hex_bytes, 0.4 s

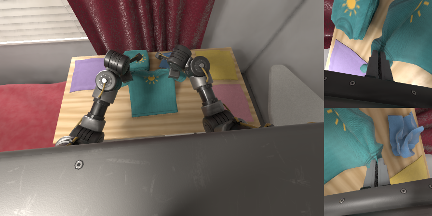R 59 602 480, -3 90 44, 17 -43 89, 3. L -176 601 459, -5 90 43, 33 43 -84, 3. Base. Camera 1617, 0 91 40, 100 0 0

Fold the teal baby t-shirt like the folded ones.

8399026B469885E75BFFF8396FD6B698285C8BAFEC800800800
